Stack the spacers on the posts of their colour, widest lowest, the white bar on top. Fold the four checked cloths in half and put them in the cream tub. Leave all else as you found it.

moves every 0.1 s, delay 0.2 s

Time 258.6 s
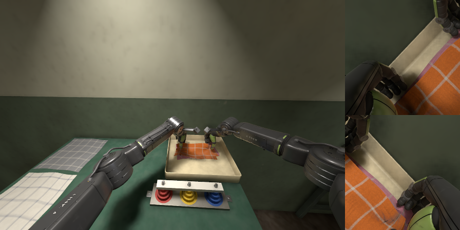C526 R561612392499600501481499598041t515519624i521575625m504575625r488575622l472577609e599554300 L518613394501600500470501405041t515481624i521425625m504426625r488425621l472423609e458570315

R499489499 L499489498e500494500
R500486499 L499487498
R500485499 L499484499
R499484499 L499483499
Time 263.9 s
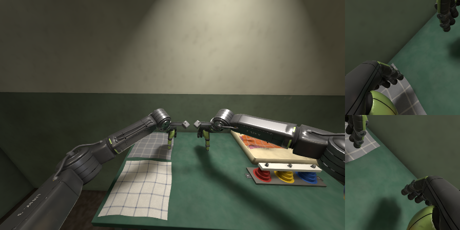C526 R544597377499600501484499599090t515494624i521599626m504599625r487600622l473596606e601543297 L498597380501600501474501404090t515506624i521401626m504401625r488401622l472401605e428569313

R469500472 L466500473499498500500e464503485
R469500472499502500500 L464501473499498500500e464504482
R468500472 L464500473500498500500e465504480
R467500471500501500500 L465501472e465501478
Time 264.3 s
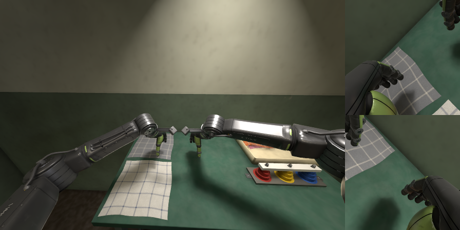C526 R531598366499600501486498599090t515494624i521599626m504599625r487600622l473596606e597541299 L484598369501600501477501403090t515506624i521401626m504401625r488401622l472401605e411571306

R468500471500501500500 L465500472499498500500
R469500472500501500500 L466500473
R470501472500501500500 L467500473499499500500
R470501473500501500500 L467500474500499500500
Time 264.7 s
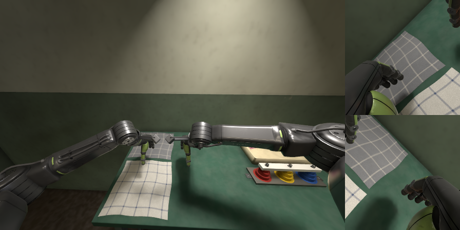C526 R517598354499600501488499599090t515494624i521599626m504599625r487600622l473596606e590539303 L469598357501600501480502402090t515506624i521401626m504401625r488401622l472401605e396571296

R471502474 L468501475
R474506476 L471505476
R478512478 L475510479
R483518483 L480517483499500500500
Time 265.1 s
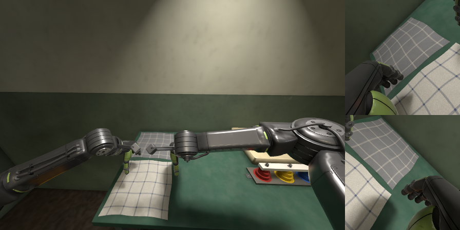C526 R503599343500600502489498599090t515494624i521599626m504599625r487600622l473596606e580538306 L455599347501600502481502402090t515506624i521401626m504401625r488401622l472401605e384570282

R488522487 L486521487
R493523492 L492523492
R496521496e491508503 L496522495
R499518498e493507502 L498520497
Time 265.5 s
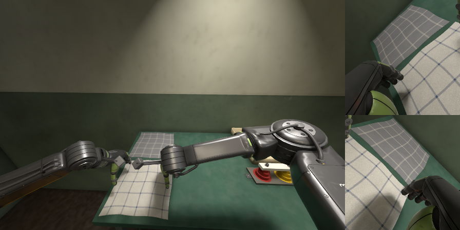C526 R496608337500600501489499599090t515494624i521599626m504599625r487600622l473596606e574543309 L446608340501600501481501402090t515506624i521401626m504401625r488401622l472401605e378570272

R500514498e496508502 L500515498
R501508499 L501508499
R501502499500500500500
hold
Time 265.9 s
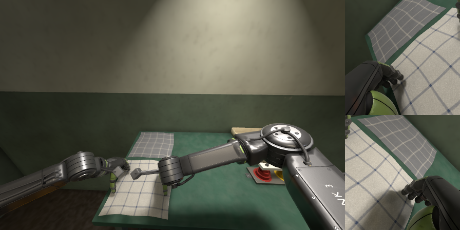C526 R495615336500600501489499599090t515494624i521599626m504599625r487600622l473596606e572545310 L445616340501600501481501402090t515506624i521401626m504401625r488401622l472401605e378572270

hold
R501499499
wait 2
R503500499 L503498500
hold
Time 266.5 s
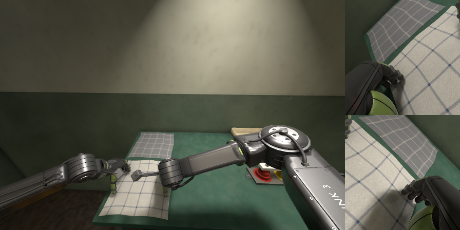C526 R496616336500600501489499599090t515494624i521599626m504599625r487600622l473596606e572546310 L445616340501600501481501402090t515506624i521401626m504401625r488401622l472401605e378572270

hold
hold
R500499500 L500500499
R500501500 L501501500
R501502500 L501502500
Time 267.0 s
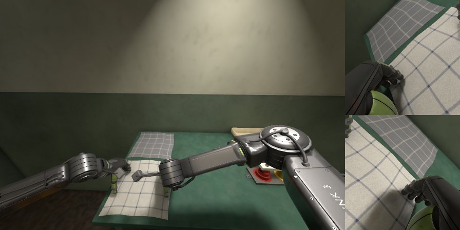C526 R496616336500600501489499599090t515494624i521599626m504599625r487600622l473596606e573546310 L446616340501600501481501402090t515506624i521401626m504401625r488401622l472401605e378572271

R501503500 L501502499
R501503500 L501503499
R501503499 L501503499
R501503499 L501502499
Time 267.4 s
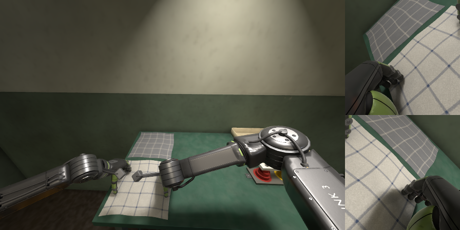C526 R496618337500600501489499599090t515494624i521599626m504599625r487600622l473596606e572547310 L446617340501600501481501402090t515506624i521401626m504401625r488401622l472401605e378573271

R501503499 L501502499
R501503499 L501503499
R501504499
Rm501501500
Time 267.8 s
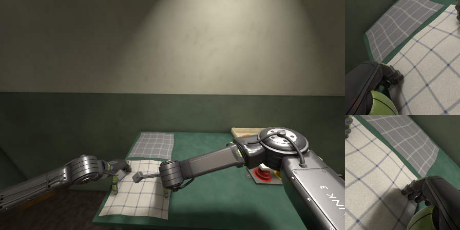C526 R496619337500600501489498599090t515494624i521599626m504599625r487600622l473596606e572547311 L446618340501600502481502402090t515506624i521401626m504401625r488401622l472401605e378573271

hold
R501503499
Lt499499501
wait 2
Rm501502500 L500503499t500501500i500499500r500502500l500502501
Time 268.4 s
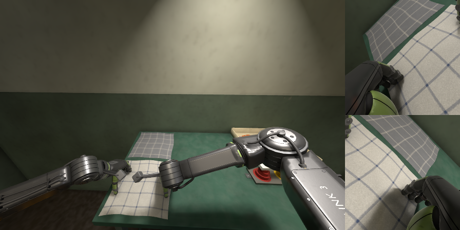C526 R496619337500600501489499599090t515494624i521599626m504599625r487600622l473596606e572547311 L446618341501600502481502402089t515505625i521401626m504401625r488401622l472401605e378573271

Rt500501500 Lt500496501i500502501m500502501r500505500l500504502
L500503499499500500500t500489502i500506501m500504500
R500503499499500500500 Lt500482502i500510501m500506500
Rm501502501 L501503499t500479502i500509501
Rt500506501i500495500m500495501r500496500l500495502 Lt501470500i500512501m500509500
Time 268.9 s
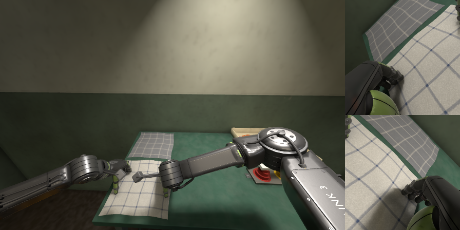C526 R496619337500600501489499599090t515494624i521599626m504599625r487600622l473596606e572547311 L446618341501600501481501402085t515503626i521404627m504401625r488405622l472404607e378573271

R500503499500499500500t500506500 Lt502461496i499517500m500511500r500502500l500501501
R500504499m500495500r500496500l500494502 L501503501500501500500t503462495i500517500m500509500r500503500l500502501
R500504500499498500500t501506500i500496500r500496500l500495501 L502503501t503467493i500514498m500508499r500505500l500504501
R499504500t501507501i500496500m501495500r500495500l499497500 L502503501500501500500t504468485i500528492m500522497r500511500l500510502
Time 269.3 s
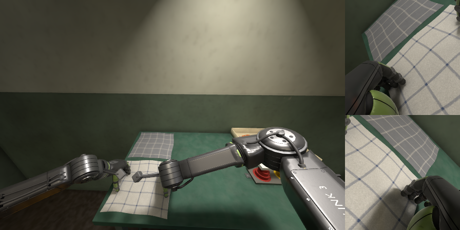C525 R496619338500600502489498599086t514496624i521594626m503599625r488596622l473590609e572547311 L446618340501600500481500402052t514483627i520418627m504412625r488406622l472405607e378573272

Rt501503501i500496500m501494501l499500499 Lt502477487i500529491m500526496r500522500l500521501
R500503498499499500500i500496500m501494501r500495500l499503498 L501502498499501501500t501486491i500522493r500524500l500523501
R499503497499498500500i500495500r500495500l499503498 L501500499500502501500t501493497i500513496m501512498r500520500l500519500
R499503497t500502500i500495500r500495500l499503498 L502500499t497522510i500495503m500496504r500504500l500502500
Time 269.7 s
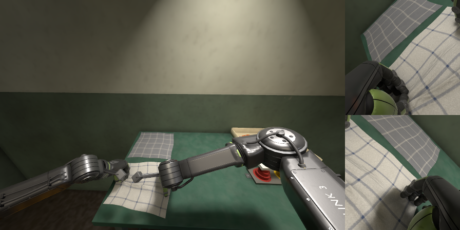C526 R495619338500600501488499599083t514496624i521591625m503597625r488591622l473583611e571547311 L446619340501600500479500402000t518447615i521441622m504436622r488423622l472422609e378573271

R499503497499498501500i500495500r500495500l499508498 Lt497519510i500496503m500498504r500506500l500506500
R501499499500500500500i500495500m502495500r500495500 L501499499t498515508i500498502m500499503r500506500l500506500
Ri500495500m502495500r500495500 Lt500502502i500500502m500502502r500506499l501506500
Ri500495500m501501500r500495500 Lt500499501i500502501m500503501r500506499l501506500
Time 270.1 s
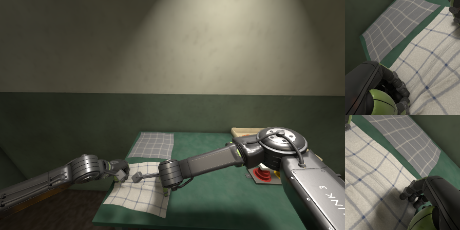C526 R495619338500600502486498599079t514496624i521586625m502595625r488585622l473586610e572547311 L447618340501600501478501403006t515461623i521440624m504440624r488435622l472434610e378573272

Ri500495500r500495500 Lt499498501i500503501m500504501r500506500l500506500
Ri500495500r500495500 Lt500497500i500505500m500505500l500506500
Ri500495500r500495500 Lt500495500i500506500m500506500r500505500l500506500
Ri500495500r500495500 Lt500494500i500507500m500501500r500506499l500506500
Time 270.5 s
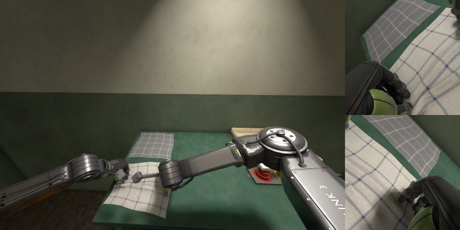C526 R495618337501600501487499599073t514498624i521580625m504593625r488579622l472590609e572547310 L447618341501600501478501403004t515461625i521442626m504442626r488443622l472443610e378573272

Ri500495500r500495500 Li500506499m500500499r500506499l500506499
Ri500495500r500495500 Lt500495499i500507498m500499499r500505500
Ri500494500r500495500 Lt501487494i499509496m500506498r500504500
Ri500494500r500495500 Lt503474486i498516493m500510496
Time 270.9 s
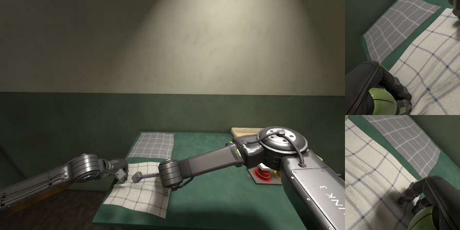C526 R495618337500600501487499599072t514498624i521576626m504594625r488572622l472590609e572547310 L447618341501600501478501403000t515457625i521447626m504444625r488450621l472450609e378573271

Ri500494500r500495500 Lt506462476i497523488m501513494
Ri500493499r500495500 Lt507464478m501510495
Ri500492499r500495500 Lt508466479
Rr500495500
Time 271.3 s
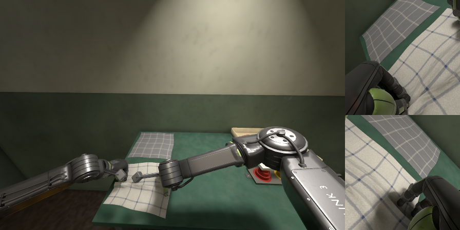C526 R495618338500600502487498599070t514498624i521572626m504594625r488566622l472590609e572547310 L447618341501600501478501403000t513452622i520448626m504447624r488453622l472451609e378573271

Ri500494500r500495500 Lt507468480i497522489
Ri500495500r500495500
Ri500494500r500494500
Ri500492499r500494500 L501498498
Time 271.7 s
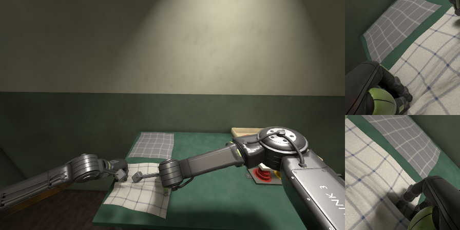C526 R495618337500600502487498599068t515498624i521567626m504594625r488560622l472590609e572547310 L447618341501600501478501402000t513450622i522449625m505447625r488453621l472451609e379573271

Ri500494499r500494500 L501494498
Rt501515501i499492497m500496500r500517500 L501491499
Rt500503500i499497499m500499500r500516500l500499500 L501490499t507471482i498520490m500509495r500499501l500499501
R501500499t500506500i500495500m500495500r500494499l500495500 L501491499t504492495i499502498m500494500r498485503l497487503
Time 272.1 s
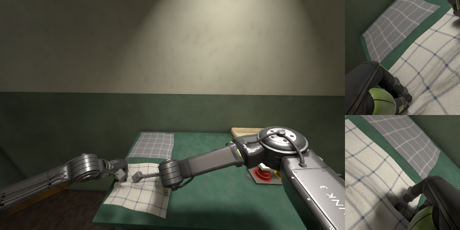C526 R495618337500600502487498599065t515498624i522562626m504594625r488553622l472590609e572547310 L447617340501600500478500403000t513450622i521449625m504447625r488453621l472451609e379573272

Rt500506500i500498501m500495500r500493499 L500492500t502528504i501473502m500477502r498467503l497468502
Rt500507500i500496500r500493499l500495500 L500494500t501550503i500462501m499465501r499458500l501461498
Rt500507500i500495500m500495500r500494499l500494500 L501496500t501547503i501463500m500471501r501472498l503469496
Rt500507500i500495500m500495500r500495500l500494500 Lt501529499i499479498m500482499r502487498
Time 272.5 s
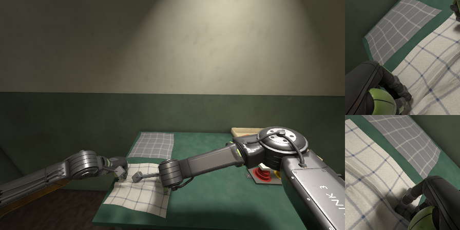C526 R495618337500600501487499599053t515505624i521557625m504589625r487557622l472585609e572547310 L447614340501600500478500403011t514461624i521436627m504433626r485430625l468429612e378572272

Rt500507500i500494500m500495500r500495500l500495500 L501498499m501491499r502493498l502494498
Rt500507500i500493499m500495500r500495500l501494500 Ll501497499
Rt500507500i500493498m500495500r500495500l501494500 Lr500496499
Rt500507500m500495500r500495500l500494500
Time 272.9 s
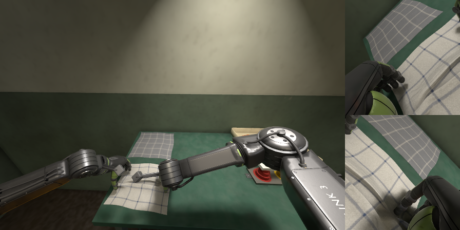C526 R495618338500600501487499599040t515513624i521553626m504583625r487552621l472579609e572547310 L447613340501600500478500403078t515500625i521407626m504407626r488408622l472406607e378572272

Rt500508500m500495500l500495500
Rt501508500i500499500m500495500l500495500
Rt501504500m500495500l500495500
Rm500495500l500495500
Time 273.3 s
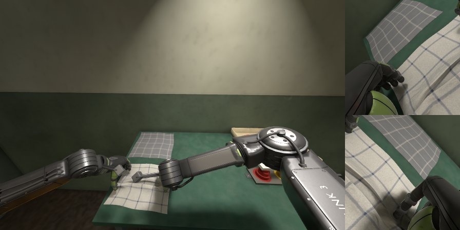C526 R495618337500600501487499599032t514515625i521547624m504577625r487547622l472571609e572547310 L447613340501600500478500403080t515501624i521406626m504406625r487405622l472405607e378572272

Rm500495500l500495500
Rm500495500l500495500
Rm500495500l500495500
R501501500m500495500l500495500
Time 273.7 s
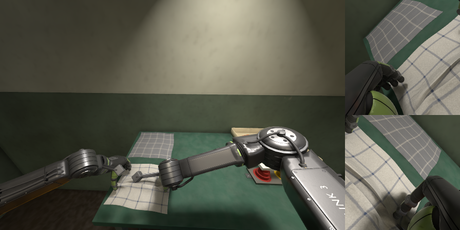C526 R495618337501600501487499599028t514515625i521546624m504571625r487547621l472565609e572547310 L447613340501600500478500403080t515501624i521406626m504406625r487405622l472405607e378572272

Rm500495500l501495500
R501502500m500495500l501495500
Rm500495500l501495500
Rm500495500l500495500
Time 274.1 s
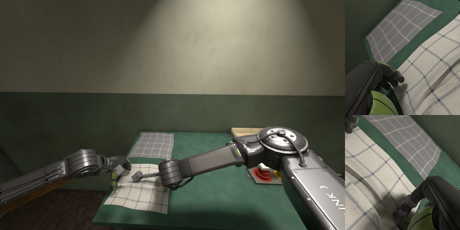C526 R495618337500600501487499599025t514515625i521546624m504565625r487546621l472559609e572547311 L447613340501600500478500403080t515501624i521406626m504406625r487405622l472405607e378572272

Rm500495500l500495500
Rm500495500l500495500
Rm500494500l500495500
Rt501513499i500499499m500498499
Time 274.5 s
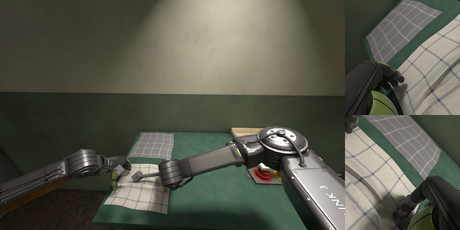C526 R495618337500600501487499599023t514515625i521546624m504560626r487547621l472553609e572547310 L447613340501600500478500403080t515501624i521406626m504406625r487405622l472405607e378572272

Rt502528494i499491496m500495497
Rt504541487i498484492m500491495
Rt505544482i497483490m500490495
Rm500492497
